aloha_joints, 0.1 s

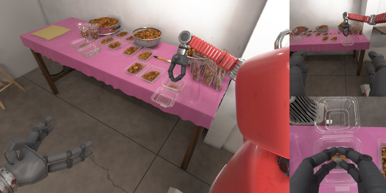R joints 48 69 -21 75 96 -106 -3, 478 -535 812, -3 44 -90, 100 5 -1, 0, tips 18 -7 146, 18 6 146, -18 11 147, -18 -11 148. L joints 53 38 -17 106 -70 76 -134, 533 116 1008, 9 -96 -27, -99 -6 -11, 126, tips 18 74 147, 18 -74 147, -18 -74 147, -18 74 147. Torso joints 288. Camera 209 220 1414, 39 -61 -69, -84 -54 0
[0.932, 0.660, -0.292, 1.849, -1.224, 1.325, -2.345, 1.00, 0.018, 0.074, 0.147, 0.018, -0.074, 0.147, -0.018, -0.074, 0.147, -0.018, 0.074, 0.147, 0.829, 1.209, -0.368, 1.306, 1.668, -1.854, -0.056, 0.00, 0.018, -0.007, 0.146, 0.018, 0.006, 0.146, -0.018, 0.011, 0.147, -0.018, -0.011, 0.148, 0.288]

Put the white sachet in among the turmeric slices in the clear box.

[0.932, 0.660, -0.292, 1.849, -1.224, 1.325, -2.345, 1.00, 0.018, 0.074, 0.147, 0.018, -0.074, 0.147, -0.018, -0.074, 0.147, -0.018, 0.074, 0.147, 0.787, 1.208, -0.364, 1.314, 1.666, -1.812, -0.069, 0.00, 0.018, -0.005, 0.145, 0.018, 0.003, 0.144, -0.018, 0.004, 0.145, -0.018, -0.003, 0.145, 0.288]
